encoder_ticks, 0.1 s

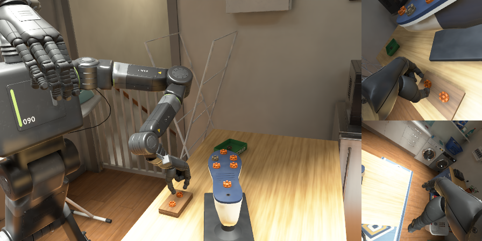R joints 116 37 -71 96 -97 103 -123, 441 -153 1359, 0 0 -100, 100 0 0, 96, tips 15 -12 123, 21 106 124, 4 106 125, -13 107 122, -28 104 102. L joints 78 44 -112 117 50 -101 153, 349 265 891, 0 0 -100, -30 -95 0, 17, tips 15 -24 124, 15 -70 126, 6 -43 74, -10 -40 66, -21 -39 60. Torso joints 381. Base. Camera 949 -421 1480, -60 72 -35, 78 62 -6
3368,2466,1238,3137,942,3223,646,96,15,-12,123,21,106,124,4,106,125,-13,107,122,-28,104,102,2931,2552,773,3385,2620,898,3794,17,15,-24,124,15,-70,126,6,-43,74,-10,-40,66,-21,-39,60,381,0,0,2048

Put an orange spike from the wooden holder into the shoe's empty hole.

3368,2466,1238,3138,942,3223,647,96,15,-12,123,21,106,124,4,106,125,-13,107,122,-28,104,102,2911,2547,767,3369,2602,913,3799,13,15,-26,124,15,-66,125,6,-43,74,-10,-40,66,-21,-39,59,381,0,0,2048
